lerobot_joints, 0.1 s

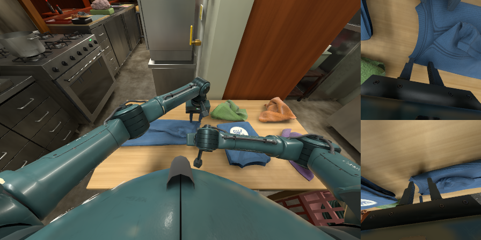R joints 51 32 -83 122 23 -93 84, 408 -80 834, 52 0 -85, 0 100 0, 33. L joints 68 -13 -70 40 57 -88 50, 533 -80 832, 1 0 -100, 0 100 0, 36. Torso joints 392. Base. Head 0 49. Camera 107 0 1317, 66 0 -75, 0 -100 0
{"right_j1.pos": 51.0, "right_j2.pos": 32.1, "right_j3.pos": -82.6, "right_j4.pos": 122.2, "right_j5.pos": 23.3, "right_j6.pos": -92.6, "right_j7.pos": 84.3, "right_grip.pos": 30, "left_j1.pos": 67.5, "left_j2.pos": -13.3, "left_j3.pos": -70.4, "left_j4.pos": 40.4, "left_j5.pos": 56.8, "left_j6.pos": -88.4, "left_j7.pos": 50.3, "left_grip.pos": 32, "t1.pos": 391.8, "forward.pos": 0.0, "left.pos": 0.0, "turn_left.pos": 0.0, "pan.pos": 0.1, "tilt.pos": 48.8}

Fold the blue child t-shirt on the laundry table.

{"right_j1.pos": 50.8, "right_j2.pos": 32.0, "right_j3.pos": -82.7, "right_j4.pos": 121.5, "right_j5.pos": 23.2, "right_j6.pos": -92.0, "right_j7.pos": 84.0, "right_grip.pos": 30, "left_j1.pos": 67.2, "left_j2.pos": -13.5, "left_j3.pos": -70.4, "left_j4.pos": 39.9, "left_j5.pos": 56.6, "left_j6.pos": -87.9, "left_j7.pos": 50.0, "left_grip.pos": 32, "t1.pos": 391.8, "forward.pos": 0.0, "left.pos": 0.0, "turn_left.pos": 0.0, "pan.pos": 0.1, "tilt.pos": 48.8}
